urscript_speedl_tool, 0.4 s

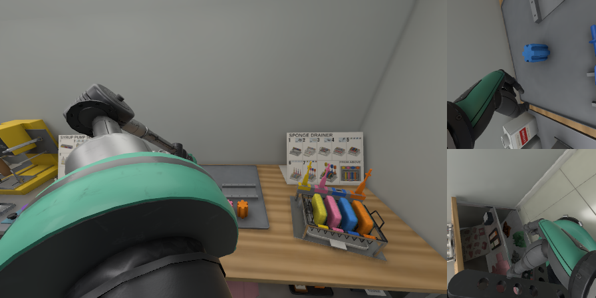R 149 720 -264, 11 9 99, 71 69 -14, 96, tips 15 -12 123, 21 106 124, 4 106 125, -13 107 122, -28 104 102. L -230 501 672, -53 77 35, -77 -26 -59, 12, tips 15 -28 124, 15 -66 126, 6 -43 74, -9 -40 66, -21 -39 60. Base. Head 63 28. Camera 1421, -2 49 87, 100 4 0

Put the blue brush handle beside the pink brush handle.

speedl(in_tool([0.000, 0.000, 0.000, 0.00, 0.00, 0.00]), a=5) # right
rq_move(0) # right
set_thumb([0.000, 0.000, 0.000]) # right
set_index([0.000, 0.000, 0.000]) # right
set_middle([0.000, 0.000, 0.000]) # right
set_ring([0.000, 0.000, 0.000]) # right
set_little([0.000, 0.000, 0.000]) # right
speedl(in_tool([0.007, -0.068, -0.005, -0.42, -0.66, 1.06]), a=5) # left
rq_move(224) # left
set_thumb([0.000, 0.000, 0.000]) # left
set_index([0.000, 0.000, 0.000]) # left
set_middle([0.000, 0.000, 0.000]) # left
set_ring([0.000, 0.000, 0.000]) # left
set_little([0.000, 0.000, 0.000]) # left
set_base([0.000, 0.000, 0.000])
set_head([0.00, 0.00])
